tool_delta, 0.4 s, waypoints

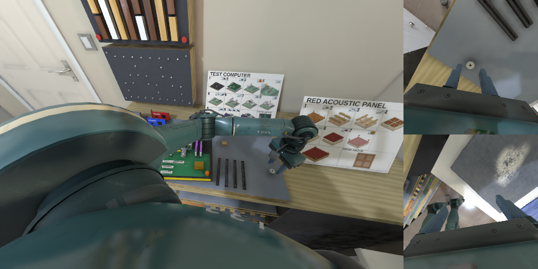R 503 331 -125, 0 100 0, 69 0 -72, 110. L 300 476 301, 0 100 0, -30 0 95, 40. Base. Head 46 44. Camera 547, 0 70 71, 100 0 0

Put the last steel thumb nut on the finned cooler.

L500500534 B500500500 E499500
